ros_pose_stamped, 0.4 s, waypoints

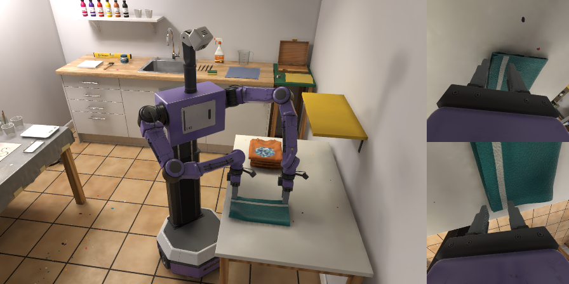R 377 64 48, 13 -12 -98, 74 -65 18, 43. L 546 261 47, 13 -12 -98, 74 -65 17, 42. Base. Camera 1299 -655 1094, -72 45 -53, 53 85 0
right_pose: {position: {x: 0.3773, y: 0.0645, z: 0.0478}, orientation: {x: 0.906, y: 0.413, z: 0.036, w: 0.083}}
right_gripper: {position: 0.0426}
left_pose: {position: {x: 0.5456, y: 0.2615, z: 0.0472}, orientation: {x: 0.907, y: 0.413, z: 0.035, w: 0.079}}
left_gripper: {position: 0.0423}
base: {forward: 0.0000, left: 0.0000, turn_left: 0.000}

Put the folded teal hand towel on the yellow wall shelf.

right_pose: {position: {x: 0.3776, y: 0.0644, z: 0.0216}, orientation: {x: 0.906, y: 0.413, z: 0.036, w: 0.082}}
left_pose: {position: {x: 0.5462, y: 0.2609, z: 0.0216}, orientation: {x: 0.907, y: 0.413, z: 0.035, w: 0.079}}
base: {forward: -0.0002, left: 0.0000, turn_left: 0.000}
